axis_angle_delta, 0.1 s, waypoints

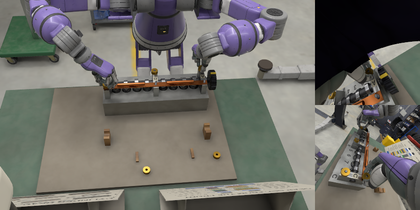R 422 -251 158, -1 -1 -100, 28 96 -1, 19, tips 14 31 124, 24 64 125, 7 64 125, -10 40 59. L 356 122 157, -1 0 -100, 100 1 -1, 20, tips 15 -30 124, 24 -66 126, 7 -65 125, -10 -40 61. Base. Camera 1261 -134 1001, -65 6 -76, 8 100 1

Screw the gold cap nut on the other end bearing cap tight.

right position: -0.2 0.1 0.0; rotation: 0.02 -0.02 -1.00 19.0; gripper: 1.9; thumb: -0.1 -0.1 0.0; index: 0.0 0.0 -0.1; middle: 0.0 0.1 0.0; ring: 0.0 0.0 0.1
left position: 0.0 0.1 0.0; rotation: 0.01 -0.03 1.00 20.2; gripper: 2.4; thumb: 0.0 0.2 0.0; index: 0.0 -0.2 0.0; middle: 0.0 -0.2 0.0; ring: 0.0 0.0 0.0
base: 0.0 0.0 0.0
